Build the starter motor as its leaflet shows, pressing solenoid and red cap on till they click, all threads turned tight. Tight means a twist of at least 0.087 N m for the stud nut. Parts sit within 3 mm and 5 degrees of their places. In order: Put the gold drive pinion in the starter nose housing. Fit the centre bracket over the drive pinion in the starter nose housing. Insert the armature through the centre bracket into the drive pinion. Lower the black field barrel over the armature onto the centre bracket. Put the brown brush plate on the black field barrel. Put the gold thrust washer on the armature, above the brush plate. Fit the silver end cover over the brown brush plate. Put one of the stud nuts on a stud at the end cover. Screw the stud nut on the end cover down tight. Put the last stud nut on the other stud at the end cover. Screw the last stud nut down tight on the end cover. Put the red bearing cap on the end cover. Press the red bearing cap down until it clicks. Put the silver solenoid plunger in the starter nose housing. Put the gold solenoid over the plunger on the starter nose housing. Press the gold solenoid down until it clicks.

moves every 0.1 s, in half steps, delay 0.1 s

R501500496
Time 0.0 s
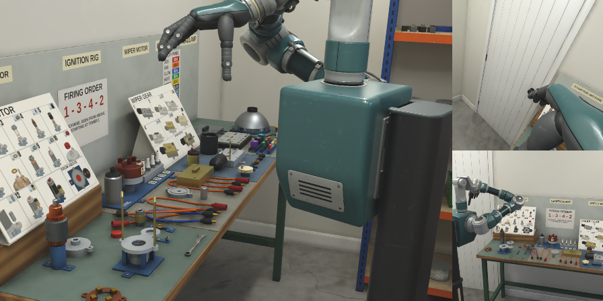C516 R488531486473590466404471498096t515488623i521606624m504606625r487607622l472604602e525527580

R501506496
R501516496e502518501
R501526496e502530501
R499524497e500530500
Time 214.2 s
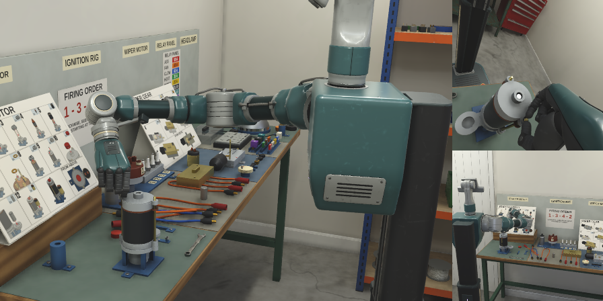C516 R440621550501600502526502403000t517534606i519555608m506544571r490540563l479539557e508576604

R500502500499608502500t501506497m500500497r500501498l500501498
R500502500499608502500t501507497i501492496m500500497r500501498l500501498
R503502499499602502500
R503502499499594502500t501508496i502491495m500500498r500501498l500501498
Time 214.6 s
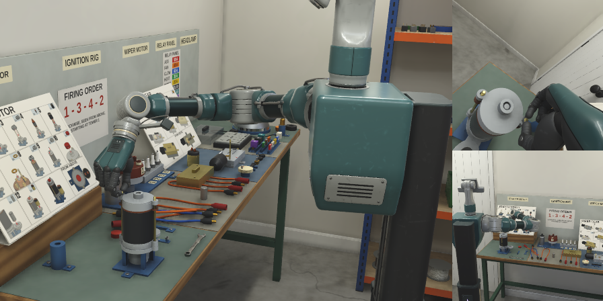C516 R440621550500600501452501412000t517534607i519555608m506544567r490541560l478541555e522574614

R504502498500590500500t501509495r500501498
R504502498500590500500t501510495i502490494m500501498r500501498l500500498e516528501
R503502495499582502500e508554491
R503500495499550502500t502511494i502489493m500501498r499501498l500500499
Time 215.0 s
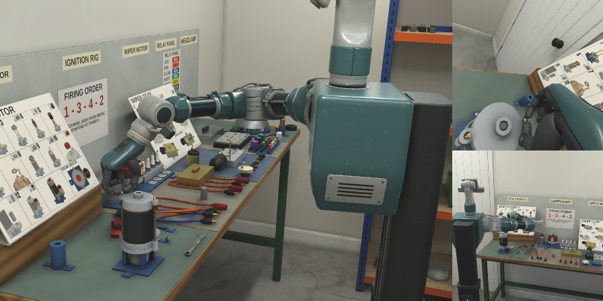C516 R440620551500600500409500459001t516534607i519555608m506544565r490542558l478541552e526578615

hold
hold
R502498497
hold
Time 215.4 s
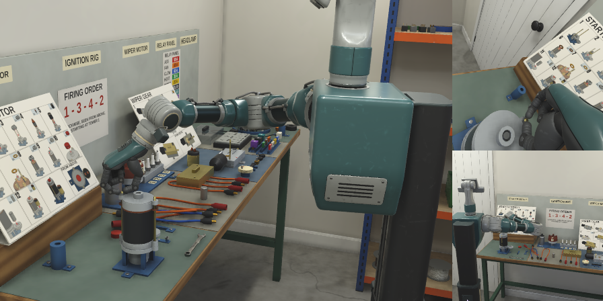C516 R440620551499600499404499473001t516534607i519555608m506545563r489543557l478541552e526579614

hold
hold
hold
R502498497
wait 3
R501500496t501507496i501493496l500500499
R500500493t500501499i500499499l500501500
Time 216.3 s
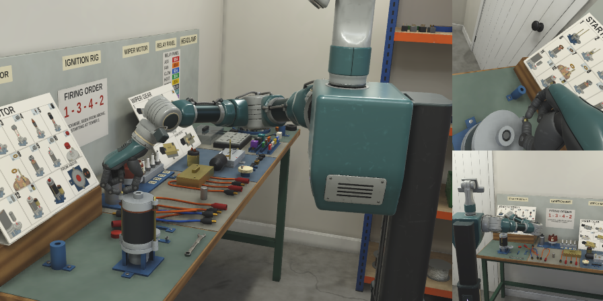C516 R440620551499600499404499472001t517534607i519555608m506545563r489543557l478541552e526579614

R500500493500496500500t500499500i500501500l500500501
R500498493500484500500t500498500i500502500l500500501
R500500493501456498500t501497500i500503500e501484506
R499500494501428498500t501497500i500503500
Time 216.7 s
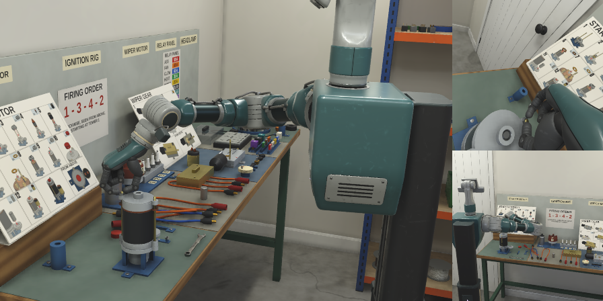C516 R440620550500600500409500458004t516532607i519557608m506545563r489543557l477541552e526578615

R499500497500412500500t501495501i499506500m500499503r500499502l501499502
R501498496499406502500t500498500m500499507r501498504l501498503
R502498494499404502500t500501500m500498507r501497504l501499502
R503498492500400500500t501503499m500500506r501497504l501498503
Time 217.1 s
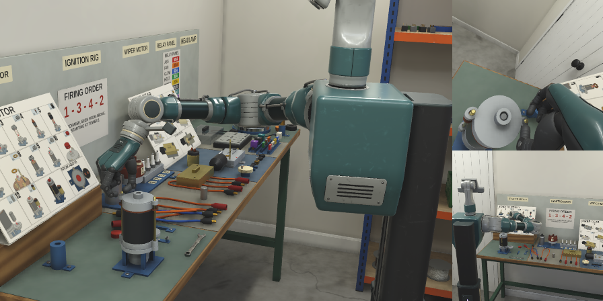C516 R440621550500600500453500412009t517529607i518562608m506543569r490541560l478540554e520578612

R506498492500396500500m500500502r500498503l501498503
R506498492500394500500m500500502r500500502e425496446
R506500495500396500500m500500502r500500502l500500502e425484443
R505500496500396500500e427480437
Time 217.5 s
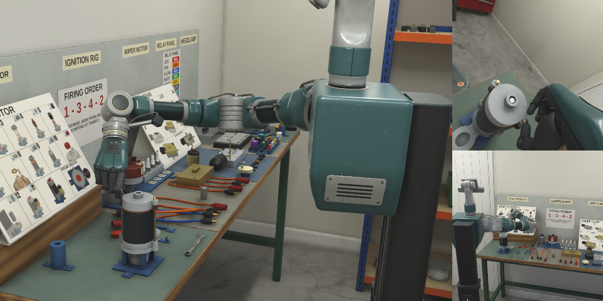C516 R440621549500600501526501403007t518531606i518563608m506543573r491539563l479538558e506578601

R507500497501418498500m500500502r500500502
R504500498503458499500r500501501l500501501
hold
Rr499501501
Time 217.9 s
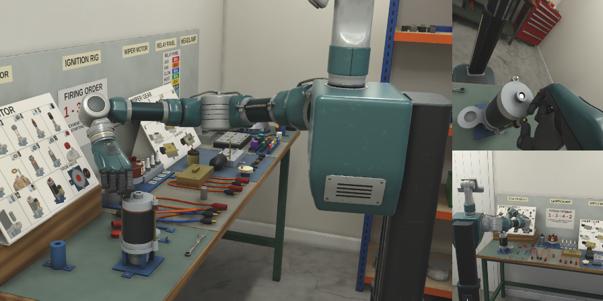C516 R441621549500600501560501420006t518531606i518563608m506543574r491540565l478539559e499576595

R504500498500500500500
hold
hold
R499498497500528500500
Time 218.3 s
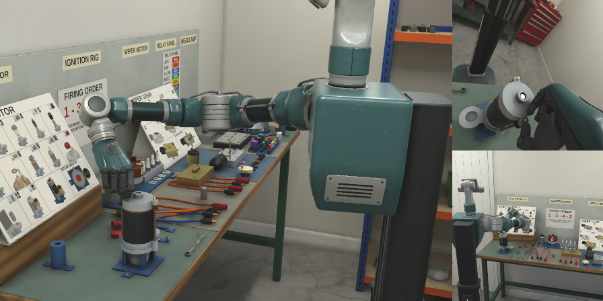C516 R441621549500600501560501420006t518531606i518563608m506543574r490540566l478539559e499576595

R499498497502556501500
R502498501502568501500
R502500501500564500500
R501500498499542502500
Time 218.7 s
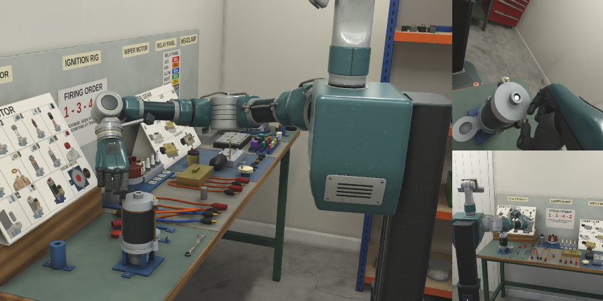C516 R441621549501600501521501402007t518531606i518563608m506543574r490540566l478539559e507578602

R501500496
R501498496500502500500
hold
Ri500497499
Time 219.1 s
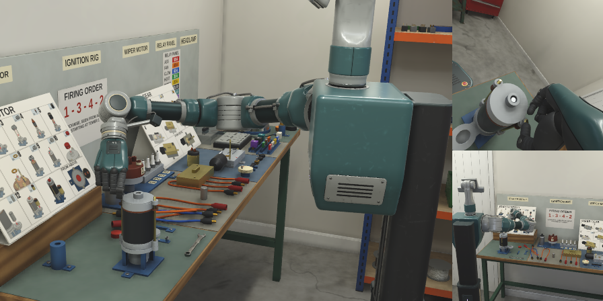C516 R440621549501600501513501401007t518531606i518563608m506543574r490540566l478539559e509579603

Ri501495500
Ri501495500
Ri501495500
Ri500495500
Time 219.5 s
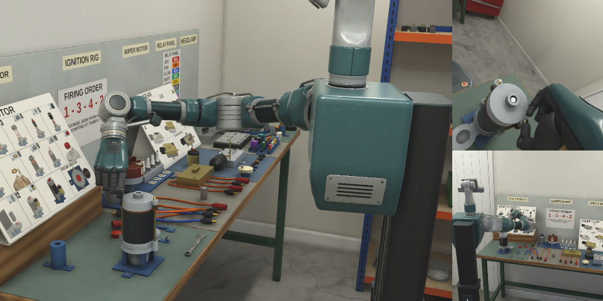C516 R440621549501600501514501401004t518531606i519557608m506543574r490540566l478539559e509579603

Ri500495500
Ri500497500
Rt500503499i501498498m500500499
R501500498t500504499m500500498r500500498l501500499
R501500498500502500500t500505499i501497498m500500497r500500497l501500498e501492503
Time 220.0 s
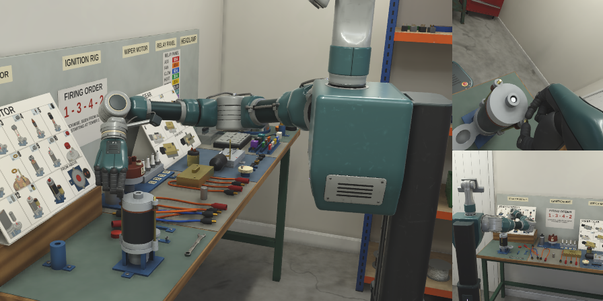C516 R440621549501600501514501401001t518532606i519553607m507543574r490540566l478539559e509579603

R502500497500504500500m500500497e502494504
R501500496500510500500r500501498l500501498
R501500496500520500500m500501498r500501498
R501502498500548500500
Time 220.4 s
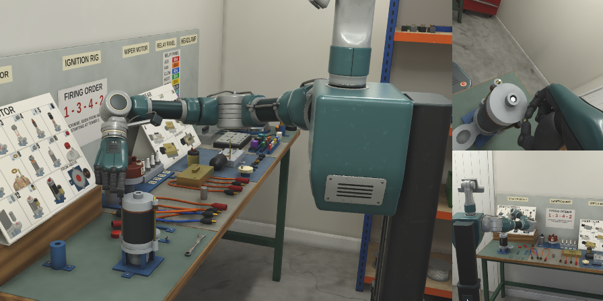C516 R440621550501600501508501400000t518534607i520554608m507543571r490540563l479540557e510578605

R500502500502576501500
R500502500502592501500
R501502498499594502500
R503502499499592502500t500504497i500495497m500500499r500500499l500500499
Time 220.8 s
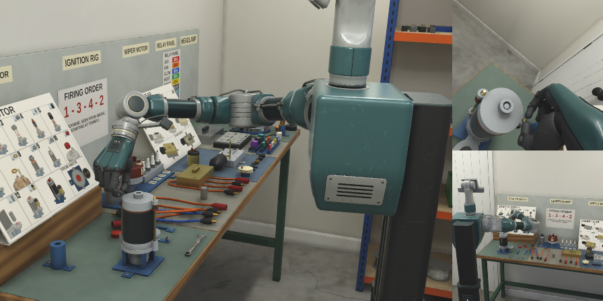C516 R440621550500600501456501410000t518534607i520554608m507544570r490541562l478540556e521577613

R503502499499590502500
R501502498500590500500t501505497i501494497m500500498r500501498l501500498
R502502497500588500500t501506496i502493496m500500498
R502500497501562503500e500498500
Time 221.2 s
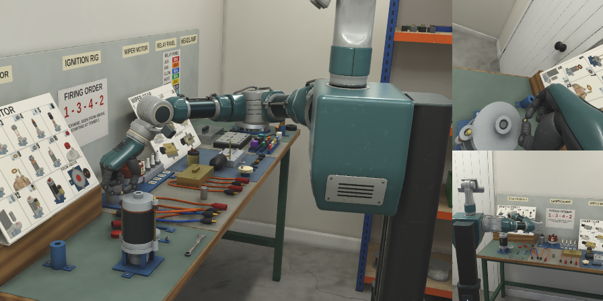C516 R440620551500600500411500455000t518534607i519554608m507544568r490541560l479540555e525576615

Rt501507496i501492495m500500498r500501498l500501499
R499500494500506500500
Rt501509495i500491494m500500498r500501498l500501498
R502498497
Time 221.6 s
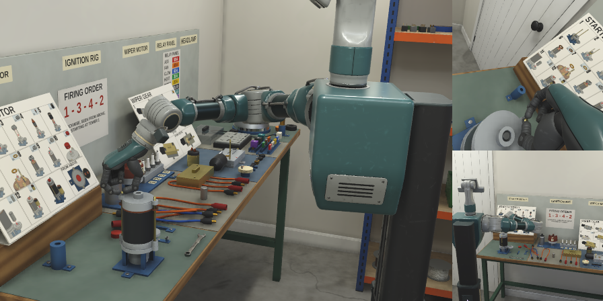C516 R440620551499600499404499473000t517534607i519554608m507544566r490542558l478541553e525575615

R501500498t502510494i502490494m500501498r500501498
hold
hold
hold
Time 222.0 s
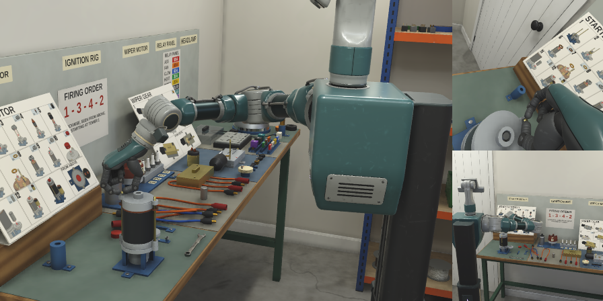C516 R440620551499600499404499473001t518534607i521554608m507545564r490543557l478542552e525575615

hold
R502498497
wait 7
Rt501508495i499492495m500500499l500500499
R502500494t500503499i499497499m500500499l500500499
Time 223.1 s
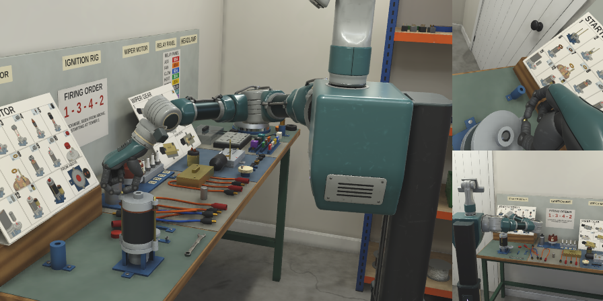C516 R440620551499600499404499473000t518534607i521554608m507545564r490543557l478542552e526575615

R500502493t500499500i501500500m500500501l500500501
Rt500498500i502501500m500500501l500500501
Rt501498500i501503500
Rt501497500i501504500
